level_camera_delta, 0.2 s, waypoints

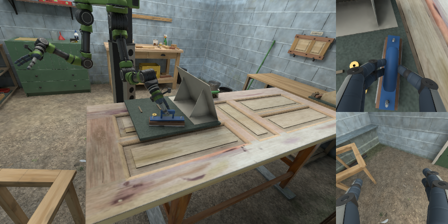R -994 374 1112, -40 54 -74, -88 0 47, 126, tips 0 -75 146, 12 74 147, -12 74 147. L 41 466 799, 54 84 9, 12 3 -99, 21, tips 0 19 144, 12 -19 146, -12 -19 146. Base. Camera 1373, 5 51 86, 100 -10 0

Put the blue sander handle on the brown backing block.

R500500500500500500500 L500504501500500500486t500477490i500522490m500521490 B500500500
